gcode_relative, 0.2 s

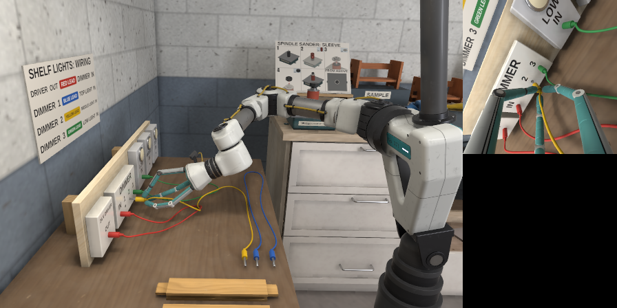R 765 -134 52, 88 1 -47, -47 0 -88, 12, tips 0 -13 200, 11 7 200, -11 6 199. Base. Camera 542 757 529, -2 -94 -35, -100 1 3

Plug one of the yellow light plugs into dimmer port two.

G91 G1 X0.0 Y0.0 Z0.0 A0.0 B0.0 C0.0 S4.3
M100 (thumb) 0.0 -3.3 0.1
M100 (index) -3.9 -2.3 -1.0
M100 (middle) 3.4 -1.6 0.0
